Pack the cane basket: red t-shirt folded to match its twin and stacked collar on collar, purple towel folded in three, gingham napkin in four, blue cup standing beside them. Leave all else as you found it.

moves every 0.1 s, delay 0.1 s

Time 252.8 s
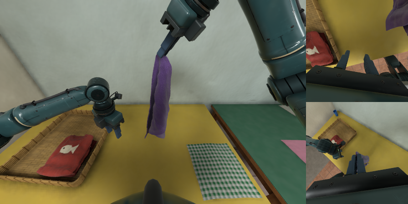C536 R503516337453579539564500577004e581525306 L454592322500600500587500450044e388553291 E500536

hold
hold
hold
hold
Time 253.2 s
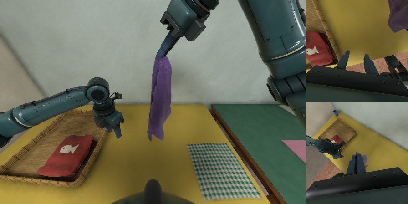C536 R503516337453579539564500577004e581525306 L454592322500600500587500450044e388553291 E500536

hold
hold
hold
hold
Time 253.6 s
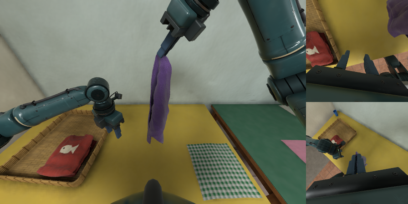C536 R503516337453579539564500577004e581525306 L454592322500600500587500450044e388553291 E500536

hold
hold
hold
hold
